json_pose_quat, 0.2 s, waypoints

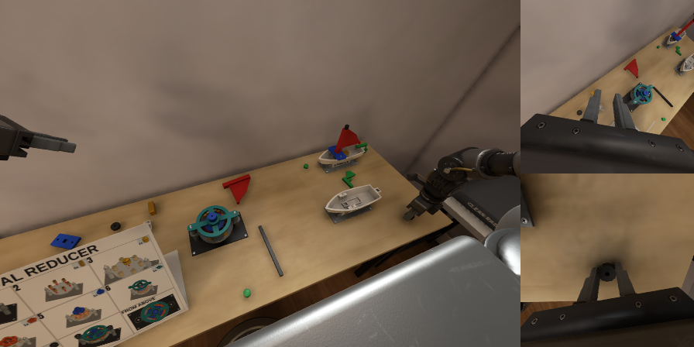R 298 -705 15, 0 0 -100, 20 -98 0, 28. L 598 252 415, 41 -49 -77, -77 -64 0, 23. Base. Camera 124 -28 710, 62 -23 -75, -35 -94 0
{"right": {"position": [0.298, -0.705, 0.015], "rotation": [0.000, 0.995, 0.098, 0.001], "gripper": 0.028}, "left": {"position": [0.598, 0.252, 0.415], "rotation": [0.145, 0.852, -0.398, 0.310], "gripper": 0.023}, "base": [0.000, 0.000, 0.000]}

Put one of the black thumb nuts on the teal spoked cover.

{"right": {"position": [0.301, -0.694, 0.030], "rotation": [0.000, 0.995, 0.102, 0.001], "gripper": 0.001}}
